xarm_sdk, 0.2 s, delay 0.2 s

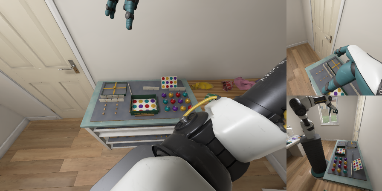R 365 -245 651, 12 44 -89, 99 -9 9, 96, tips 15 -12 123, 23 106 124, 6 106 125, -10 40 66, -22 39 59. Base. Head -42 49. Camera 48 -57 717, 49 -44 -75, -67 -74 0
arm.set_servo_cartesian([365.2, -245.2, 650.6, 174.2, -26.8, 87.4])
arm.set_gripper_position(850)
arm.move_thumb(15.1, -12.3, 123.0)
arm.move_index(23.2, 105.5, 124.3)
arm.move_middle(5.9, 106.3, 125.3)
arm.move_ring(-9.7, 40.0, 65.9)
arm.move_little(-21.6, 39.1, 59.4)
base.move(0.0, 0.0, 0.0)
head.move(-41.9, 48.8)

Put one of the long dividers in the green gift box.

arm.set_servo_cartesian([386.4, -255.2, 660.8, 176.8, -45.5, 83.0])
arm.move_thumb(14.9, -12.0, 123.1)
arm.move_index(22.6, 105.7, 124.2)
arm.move_middle(5.4, 106.3, 125.3)
arm.move_ring(-9.7, 40.7, 65.8)
arm.move_little(-21.5, 39.0, 60.0)
base.move(0.1, 0.0, 0.0)
